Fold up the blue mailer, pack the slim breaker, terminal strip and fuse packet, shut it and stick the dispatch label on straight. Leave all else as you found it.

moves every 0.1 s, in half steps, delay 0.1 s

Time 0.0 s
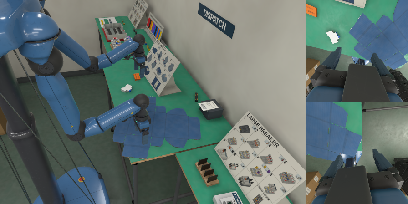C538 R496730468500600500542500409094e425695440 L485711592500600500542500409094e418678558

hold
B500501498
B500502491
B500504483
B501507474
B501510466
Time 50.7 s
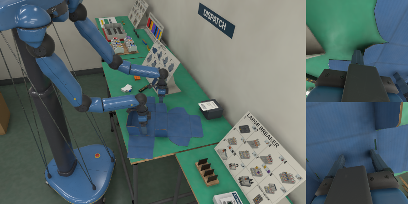C538 R500768520514599500498500400080e417702497 L525768582499599488499488401000e448692592

L504484476477500500500
L504464476487500500500
L504462472502500501500
L503468467513500500500
L503474455518500498500
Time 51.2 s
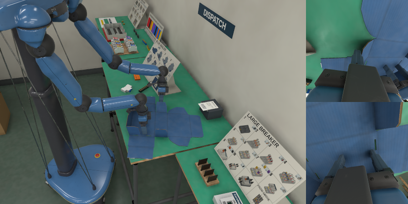C538 R500768520514599500498500400080e417702497 L525762577500597475499475403000e446693593

L503480444521500495500
L503490442524500492500
L504500446522500491500
L503510448517500495500
L502518452511500500500
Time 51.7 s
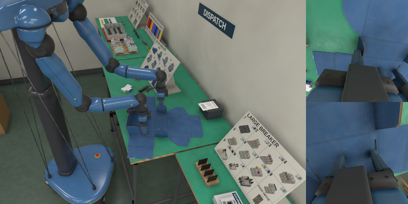C538 R500768520514599500498500400080e417702497 L524757561507600496498497400000e444693584

L504528459
L504534465
L505536474
L504532482
L503524491
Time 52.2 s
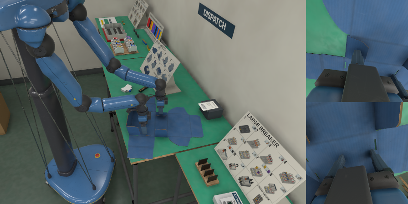C538 R500768520514599500498500400080e417702497 L524763552507600500498500400000e447690578

hold
L504480508499498496500
L503448516501498492500
L499432515500500489500
L494430506500500489500
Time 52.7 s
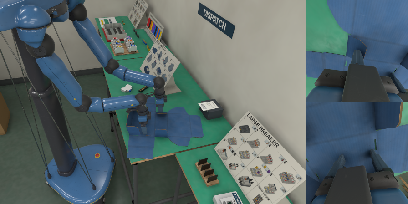C538 R500768520514599500498500400080e417702497 L524758553512599500499500400000e444693579

L495448502501500492500
L499472502
L502492501501500498500
hold
hold
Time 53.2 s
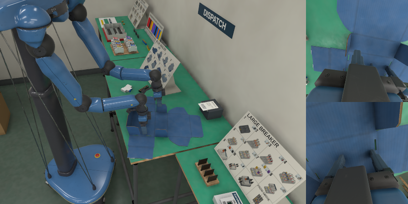C538 R500768520514599500498500400080e417702497 L522748554518598500499500400000e438696581

hold
hold
hold
L506504500
hold
hold
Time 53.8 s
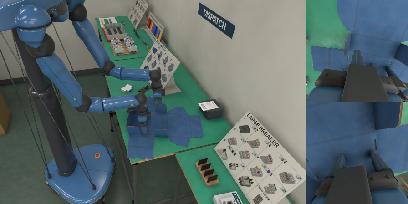C538 R500768520514599500498500400080e417702497 L522748554518598500499500400000e438696581

hold
L507502505504528499540
L509500512507556498540
L508500513510564497540
L509500512510564497540
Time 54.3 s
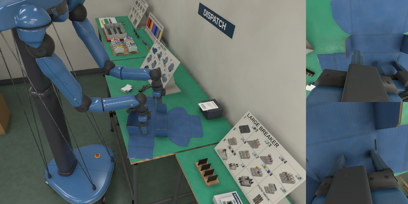C538 R500768520514599500498500400080e417702497 L523747555519598499472504404000e437697581

L511500512510564497540
L511500512510564497540
L509500512510564497540
L509498512510564497540
L509498512510562495540
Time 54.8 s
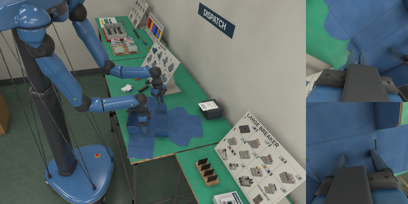C538 R500768520514599500498500400080e417702497 L524747558520598495422513439023e437697583

L509500512510562495540
L509500512510564497540
L509502512510562497531
L509522510507546498500
L507542505504526499500
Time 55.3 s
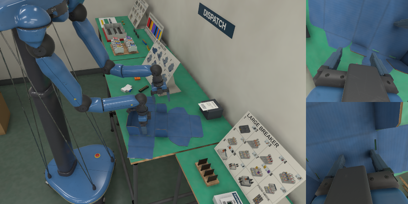C538 R500768520514599500498500400080e417702497 L525746562521597492402520493090e437698585

L504552501502512501500
L504554499500504500500
L504554499
L504550499
L504532499
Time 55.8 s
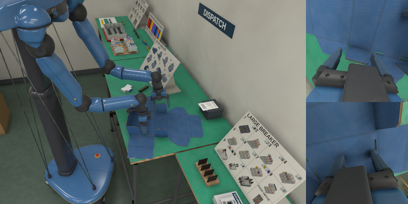C538 R500768520514599500498500400080e417702497 L525760562520598491402521502090e437698586

L504512499
hold
hold
L496502501
L487498502499500502500
L480482502500500506500
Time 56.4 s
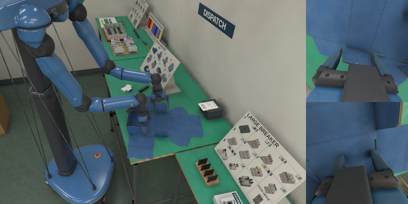C538 R500768520514599500498500400080e417702497 L525762562521597491402521502090e436698586

L475468500500500513500
L468464500501500515500
L461466501500500517500
L451466502500500523500
L444468502501500528500
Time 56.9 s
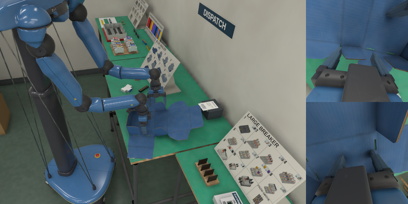C538 R500768520513599500498500400080e417702497 L518753562512599491401512502091e433699586

L440476502501500528500
L438486502500500523500
L438500502502500513500
L442510501
L465514503501500498500
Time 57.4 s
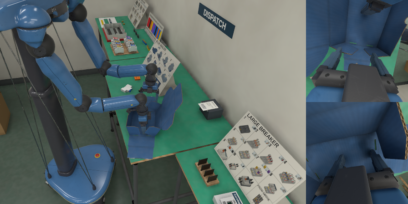C538 R500768520513599500498500400080e417702497 L501746563495600492400495502091e429701587

L491514501499500491500
L502516501498500493500
L504516501501500498500
L502516501
hold
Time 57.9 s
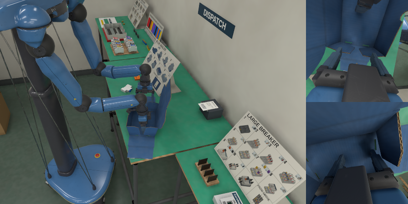C538 R500768520514599500498500400080e417702497 L497748563501600491400501502090e421704589

hold
R501476498500500500460 L502520501499500502469
R501430498500500500460 L502524501
R503398499501500498460 L497528501501500504500
R498398489 L497528501
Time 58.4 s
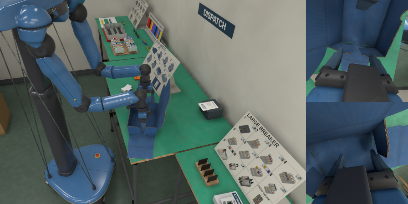C538 R500761520514599500498500400080e416702496 L498748563502600491400502502082e421704589

R497428454500500500460
R497464418500500500460 L502518501
R495488399500500500460
R497498393
R497510393
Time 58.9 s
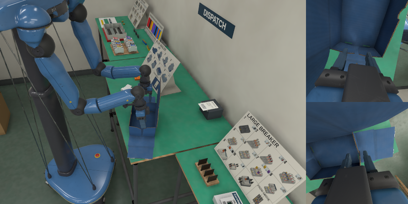C538 R498744501515599500498501400031e413704492 L497749563501600491400501502057e421704589

R496518395499500502500
R493532400498500506500
R489544405499500510500
R489556411500500513500
R489562416499500515500
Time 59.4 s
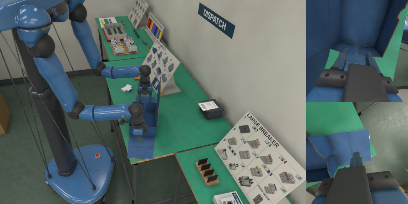C538 R495752473510599501498501400000e411704485 L497749563501600491400501502057e421704589

R490562426499500515500
R491560440498500512500 L502518501
R497552467
R500542489499500504500
R502524501
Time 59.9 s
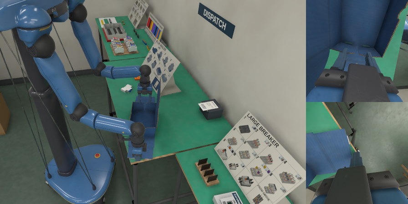C538 R492768458500600500498500400000e416702480 L497749563501600492400501502057e421704589

hold
hold
R504504514
R505504523
R503504520
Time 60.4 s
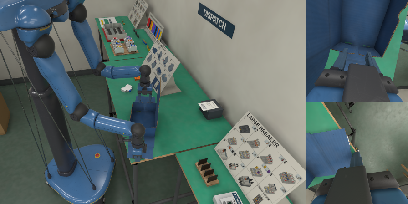C538 R492769459500600500498500400000e416702480 L497749563501600492400501502057e421704589

R504502512
R505494510
R504482512
R503470516
R503464520
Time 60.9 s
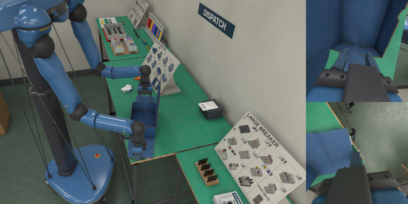C538 R492766460500600499498499400000e416702481 L497749562501600492400501502057e421704589

R503460527
R504460531
R506464538
R504472537504500499500
R504504501509500499500
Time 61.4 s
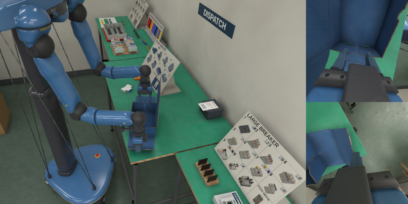C538 R492755466500600499498499400000e415703482 L497749562501600492400501502057e421704589

R504540463515500501500
R504568457517500500500
R504576472517500500500
R503548499523500500500
R503510520528500499500
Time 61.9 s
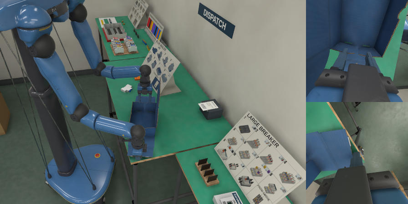C538 R492768460500599513498513401000e417702478 L497749563501600491400501502057e421704589

R504480525523500500500
R503462529513500498500
R502458537498500499500
R503464546489500500500
R503472558484500498500
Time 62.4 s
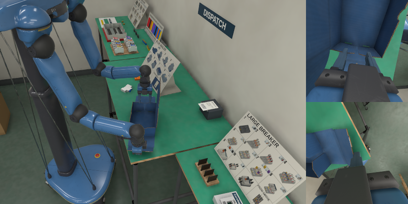C538 R493759465501597523498523403000e417701477 L497749562501600492400501502057e421704589

R505478565483500494500
R508488562486500493500
R516502552490500492500
R536522530
R554538510
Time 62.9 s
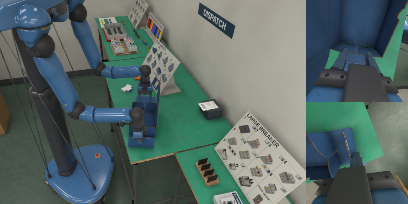C538 R495756480507599511499511401000e412704484 L497749563501600491400501502057e421704589

R540544501503500497500
R515542499506500496500
R504516501504500495500
R501488509498500495500
R502470518493502495500
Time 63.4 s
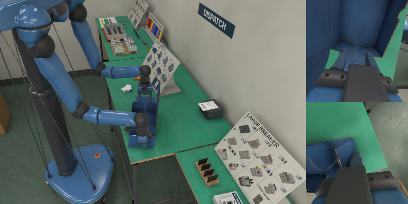C538 R501763480510599513500513401000e417702484 L497749563501600492400501502057e421704589

R502460524489502496500
R503458533485502495500
R503458539484502492500
R504462548490502492500
R504468554498500493500
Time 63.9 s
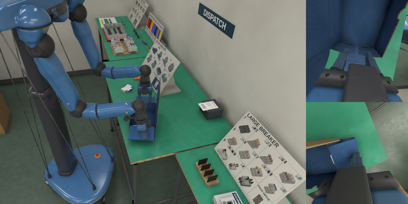C538 R501752488516599500498500400000e413703487 L497749563501600492400501502057e421704589

R504478554500500494500
R504486550
R503494535501500496500
R503498520
hold
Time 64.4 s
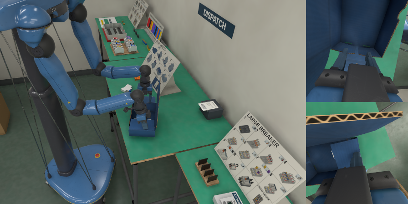C538 R501746500521598499498500400000e412704491 L497749563501600491400501502057e421704589

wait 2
R502504501500500500540
R502504501500500500540
R502504501499500502540
R502504501499500502540
R502504501500500500540
